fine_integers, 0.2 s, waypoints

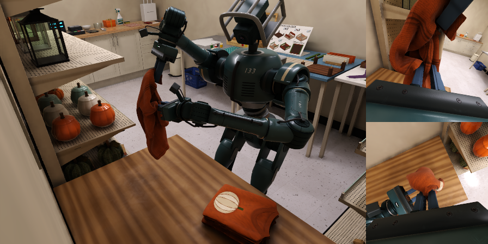R 530 -42 1254, 41 -11 -90, -25 -97 0, 6. L 539 -26 1155, 8 -98 -17, -100 -8 -1, 17. Base. Camera 997 690 1551, -54 -69 -49, -76 64 -6
52988,-4203,125352,29861,-3759,6661,619,53938,-2634,115475,13925,-12950,11845,1688,0,0,0

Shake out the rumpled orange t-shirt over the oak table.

52977,-4201,125370,29854,-3764,6666,751,53880,-2716,116374,13927,-12935,11850,1688,-11,-3,0
